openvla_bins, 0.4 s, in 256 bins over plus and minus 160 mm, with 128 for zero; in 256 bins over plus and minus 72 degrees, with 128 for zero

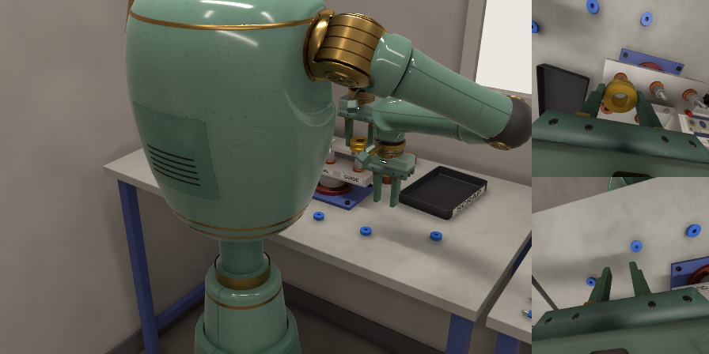R 280 51 1381, 3 89 46, -79 -26 55, 32. L 242 -86 1520, 3 89 46, -80 -25 55, 51. Base. Camera 798, -3 -89 -46

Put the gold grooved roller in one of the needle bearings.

128 128 128 128 128 128 73 129 136 132 127 129 129 96 128 128 128
